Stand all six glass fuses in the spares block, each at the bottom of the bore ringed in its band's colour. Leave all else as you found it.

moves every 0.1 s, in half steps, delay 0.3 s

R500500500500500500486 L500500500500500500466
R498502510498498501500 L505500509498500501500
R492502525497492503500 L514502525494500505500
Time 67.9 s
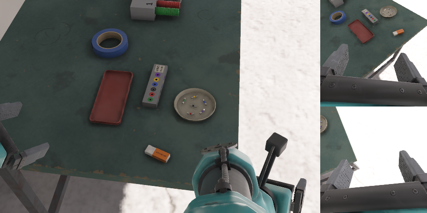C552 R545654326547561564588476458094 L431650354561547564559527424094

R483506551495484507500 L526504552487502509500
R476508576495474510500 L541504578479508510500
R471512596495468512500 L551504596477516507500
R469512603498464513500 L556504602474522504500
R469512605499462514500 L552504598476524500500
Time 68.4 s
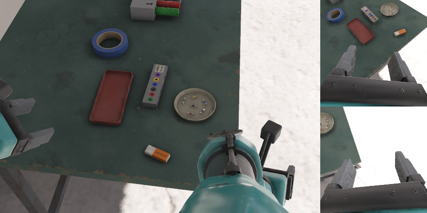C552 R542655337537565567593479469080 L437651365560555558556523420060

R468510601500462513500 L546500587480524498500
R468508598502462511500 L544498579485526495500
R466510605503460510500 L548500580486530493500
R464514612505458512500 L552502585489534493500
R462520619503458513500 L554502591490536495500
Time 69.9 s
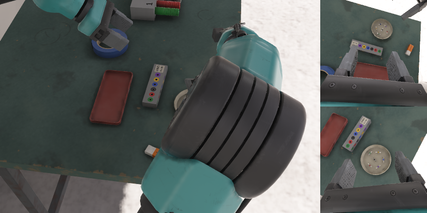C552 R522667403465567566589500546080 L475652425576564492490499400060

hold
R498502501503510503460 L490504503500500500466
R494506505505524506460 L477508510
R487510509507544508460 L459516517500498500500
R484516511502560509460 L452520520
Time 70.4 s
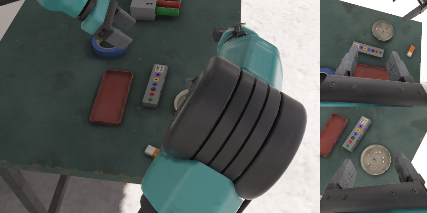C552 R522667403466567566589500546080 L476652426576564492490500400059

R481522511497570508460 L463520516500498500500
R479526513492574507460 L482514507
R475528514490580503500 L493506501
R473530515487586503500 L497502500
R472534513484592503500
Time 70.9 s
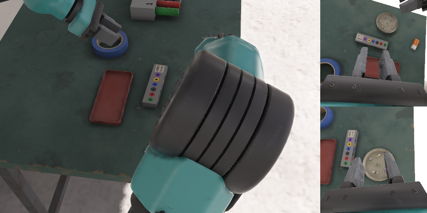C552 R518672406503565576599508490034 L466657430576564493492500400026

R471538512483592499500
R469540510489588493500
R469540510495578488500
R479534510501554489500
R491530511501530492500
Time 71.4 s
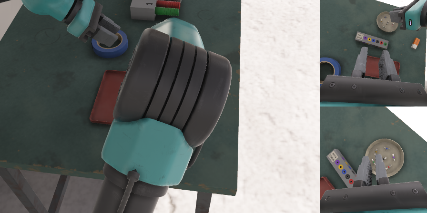C552 R511681409549573547566504425012 L466657430576564493492500400026

R500518506500512494500
hold
hold
hold
R518508508500502500500
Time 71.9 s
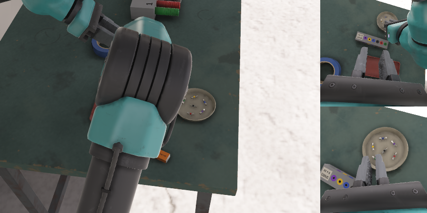C552 R508688411567569525535500406012 L466657430576564493492500400026

R537514516500504500500
R552522521500506500500
R555524521500506500500 L500500500
R540528516
R521524509
R508518503
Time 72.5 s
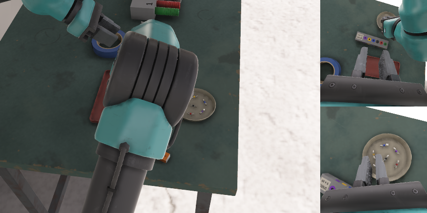C552 R516691415568569523532500405012 L466657430576564493492500400026

R503512500
R497506500
R499506498
hold
hold
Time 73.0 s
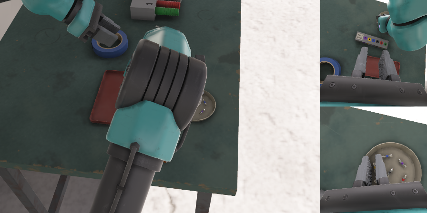C552 R520696416568569523532500405012 L466657430576564493492500400026

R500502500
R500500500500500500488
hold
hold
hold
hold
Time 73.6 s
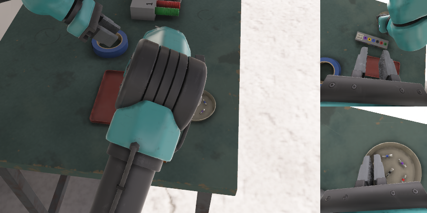C552 R520696416569569523532500405005 L466657430576564493492500400026

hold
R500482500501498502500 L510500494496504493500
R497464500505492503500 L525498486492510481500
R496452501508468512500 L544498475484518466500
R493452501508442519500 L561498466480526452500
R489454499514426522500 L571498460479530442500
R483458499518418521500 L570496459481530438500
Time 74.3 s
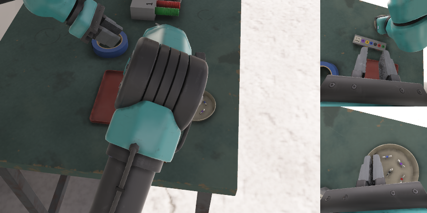C552 R520691416566570528537503407004 L470657428582556487486496401026

R485464497521424519500 L563496462489524447500
R485470497523432515500 L555500469492518457500
R484474493523438512500 L546498474495512467500
R485478492523446509500 L531500481499508480500
R488478495524452506500 L522498486501504489500
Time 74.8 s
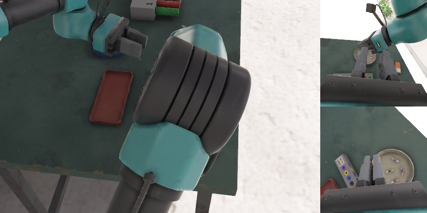C552 R516680416521569569584524451004 L487656418591509460460495408026

R490478498526452506500 L519502492500504494500
R482476494532444507500
R482474492541438507500
R479470491548434507500
R481470490551434507500
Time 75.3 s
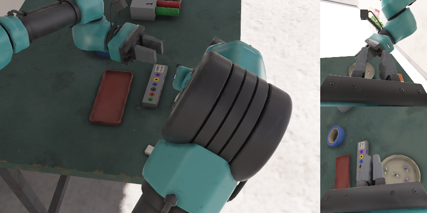C552 R512673415479552583594534503004 L495656414589496455455500411026

R480472488552436505500 L500500500
R480474488552440505500
R477476491551442507500
R478480493544450505500
R480488498529466504500
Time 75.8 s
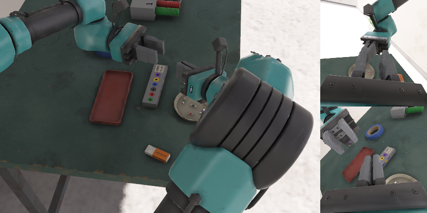C552 R507666412435519573575524561004 L495656414589496455455500411026

R481492503514482501500
R487496503506492500500
hold
hold
hold
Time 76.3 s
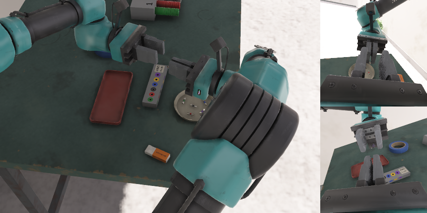C552 R501661410411497546546500589004 L495656414589496455455500411026

L506510498500500500487
L513518494
L516522491
L515518493
L513514494
L509510495
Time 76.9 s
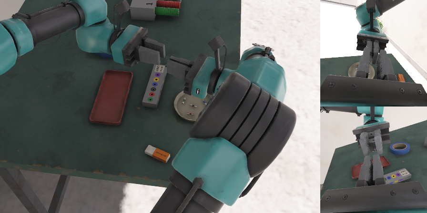C552 R501661411411496545545500589004 L496658413589496455454500411013

hold
L502502499
L503500500500500500487
hold
L500500500
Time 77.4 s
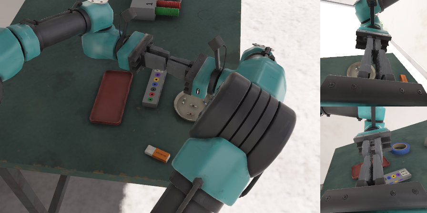C552 R501661411411496545545500589004 L499661412589496455455500411013

hold
hold
hold
R500500500500500500512
hold
hold
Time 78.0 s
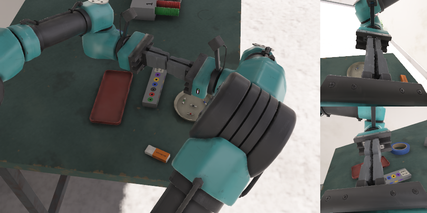C552 R501661411411496545545500589004 L499661412589496454454500411004

hold
R506502498497504500495 L494502505500498503500
R515504493496514501500 L483506514501496510500
R521510487483530499500 L475518526504490526500
R521520485464546492500 L477534538511484546500
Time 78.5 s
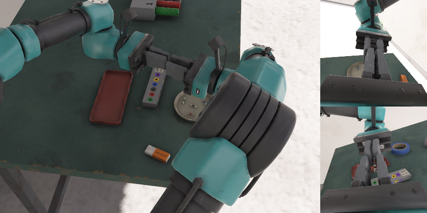C552 R501661410411497546546501589016 L498661412589497455455500411004

R520528483449556486500 L482548547518480561500
R514534485439556481500 L492560546522476566500
R510536487436556478500 L497562542524474561500
R505538488442558476500 L500564537522478550500
R505540488449558475500 L505562530520482538500
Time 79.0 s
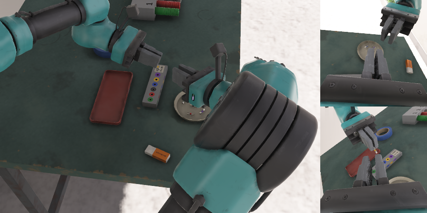C552 R506666407434520573575520563011 L493670421588533467467494406004

R504540489460558471500 L504550520512488524500
R502540487468558472500 L502532509506494510500
R500540484476548475500 L501524504
R499528490487532482500
R499516498498520489500 L500502500
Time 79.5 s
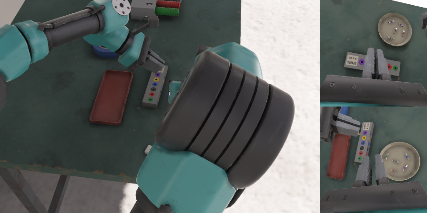C552 R507677404485564575598518504011 L494685429574566488484500401004

R497512503504516489500
R496516501502516490500
R499518498499514490500
R499520498498512491500
R500524500499510496500
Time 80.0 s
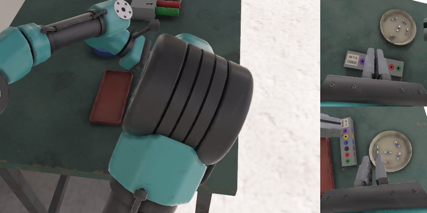C552 R507684402514570570597505476011 L494687429574566489484500401004

R500522503500506497500
R500512503
hold
hold
R506506516500504500500 L501508502
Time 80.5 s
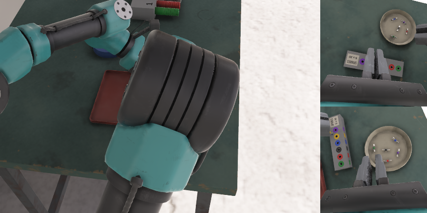C552 R507689402522570568595500469011 L494687429574566489484500401004

R513512534500506500500 L501516502
R518520548500506500500 L500518503
R519522550500506500500 L498512501
R511524535 L500512500
R506522519500502500500 L502508499
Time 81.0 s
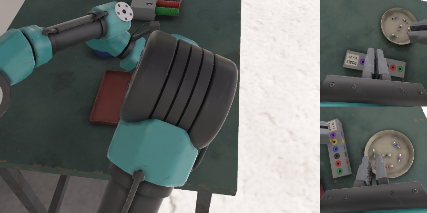C552 R509691407524570568594500466011 L494689429574566489484500401004

R504516507 L502508499
R501512502 L500506500
L500504500
hold
hold
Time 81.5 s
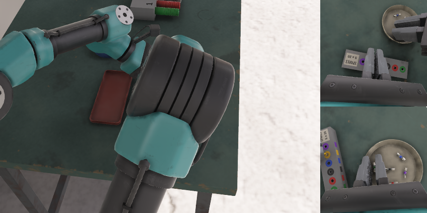C552 R512696414526570567593500464011 L494692429574566489484500401004

hold
R500502500 L500508500
R500500500500500500489 L500514500
hold
L500504500
hold
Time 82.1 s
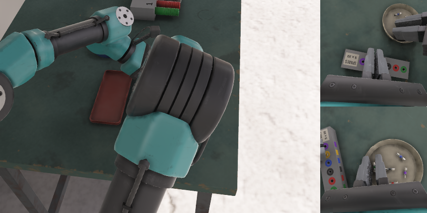C552 R512696414526570567593500464005 L494693429574566489484500401004

hold
hold
L500504500498500501510
L500504500498500501505
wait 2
R500490500 L500490500502500499500
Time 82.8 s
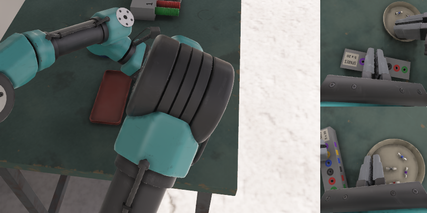C552 R512696414526570567593500464004 L494694429574567488484499401008

R500470500503498500500 L500476500
R497450500505484506500 L499452496499504493518
R493438501506460519500 L497432487493508480500
R493448495505454522500 L494434484489510475500
R495470494506466516500 L495456488490510479500
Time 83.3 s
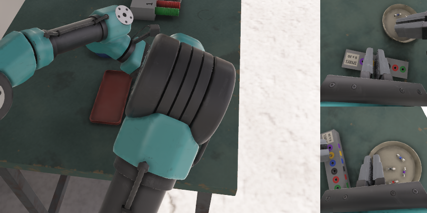C552 R511692414524569568594501466004 L494690429574566488484500401009

R496482498509478511500 L498474491493508485500
R498484501509484508500 L498480491494506487500
R500482503511484507500 L498480491494506487500
R497486500509484508500 L496480493494504487500
R499488498508484506500 L498480491495506488500
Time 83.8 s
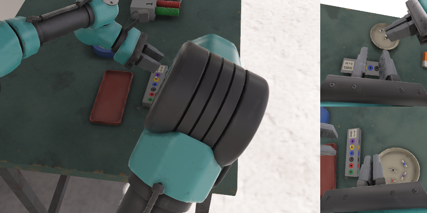C552 R510681413492565576599516497004 L493677425584549477476496403026

R499488498508484506500 L496480493495506488500
R496484498513476510500 L497472487490508479500
R492470497527460516500 L498450476486514462500
R489460493541448520500 L498436467486520449500
R488458492549444521500 L503436466487520448500
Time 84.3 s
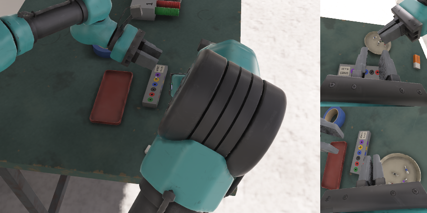C552 R509678413478558578597521512004 L492672423588539471471495404026

R488460492554446520500 L507450471490514458500
R485464492555448518500 L512470477495510475500
R486468493551448517500 L511486482
R483472496542446512500
R482478500528454505500 L502498499
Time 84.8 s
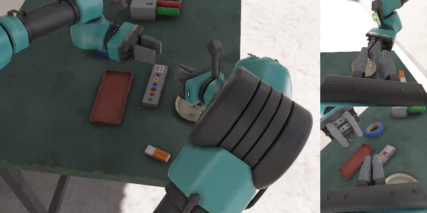C552 R505666410432515571573516567004 L494657415590499456456500410026

R480486504517470501500
R484492506507486499500 L500500500
hold
hold
hold
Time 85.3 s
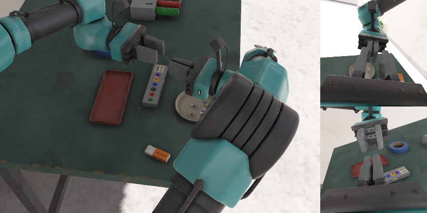C552 R501661410411498546546500589004 L495656414589498455455500411026

L506508495500500500487
L515516490
L519518489
L516518491
L513514494
L509510495
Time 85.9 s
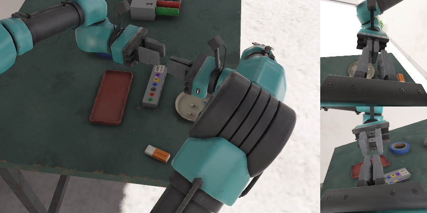C552 R501661411411498545545500589004 L496658413589498455455499411013

hold
hold
L500500500500500500487
hold
hold
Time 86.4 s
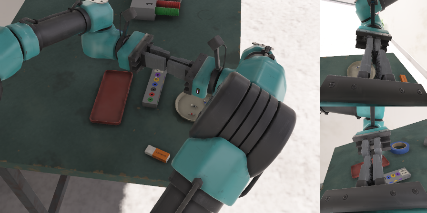C552 R501661411411498545545500589004 L499661411589498455455500411013

hold
hold
hold
R500500500500500500512
hold
L500500500
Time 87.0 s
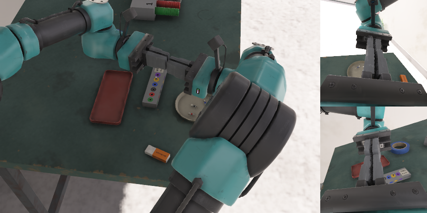C552 R501661411411498545545500589004 L499661411589498455455500411004

hold
R506502498499500498495 L494502502500498503500
R519504492499500496500 L481506508499496508500
R535512483497498484500 L472518511501490526500
R550526476491494468500 L471536509505482549500
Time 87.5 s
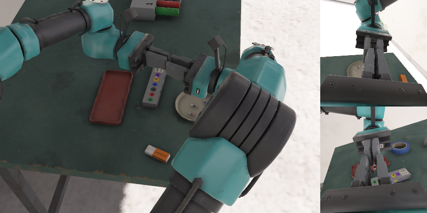C552 R501661410411498545545500589014 L498661412590498455455499410004

R558538472486490456500 L474552501513476565500
R556550473484486448500 L479564494523474570500
R553556476482482445500 L485572492528476563500
R550560476480482443500 L491576489527482553500
R544564478481482447500 L495566491521488537500
